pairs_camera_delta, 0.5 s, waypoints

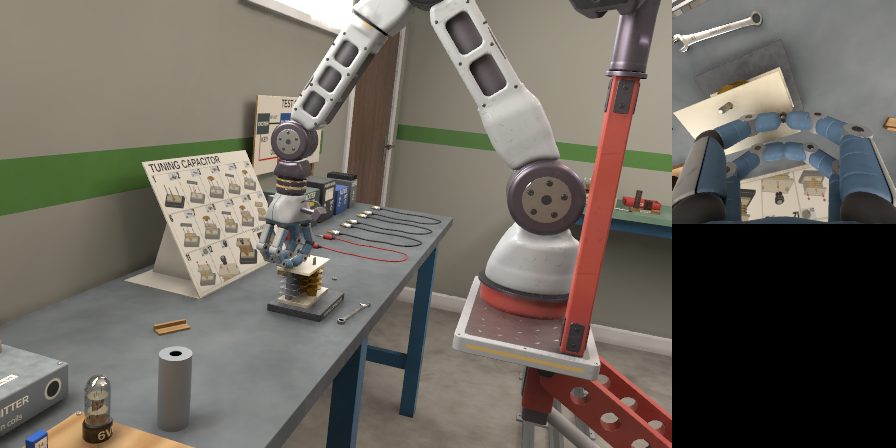R -104 83 1170, -10 97 22, -61 12 -78, 4, tips 18 -10 130, 18 10 131, -18 6 129, -18 -6 130. Base. Camera 442, 9 -97 -22

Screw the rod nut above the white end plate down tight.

position x=+14 y=+1 z=+7 rotation rx=-5.3 ry=+49.7 rz=+11.2 grip=-4 thumb thumb_x=+1 thumb_y=+9 thumb_z=-5 index index_x=+0 index_y=-13 index_z=-8 middle middle_x=+0 middle_y=-10 middle_z=-6 ring ring_x=+0 ring_y=+11 ring_z=-7 | base forward=+0 left=+0 turn_left=+0.0
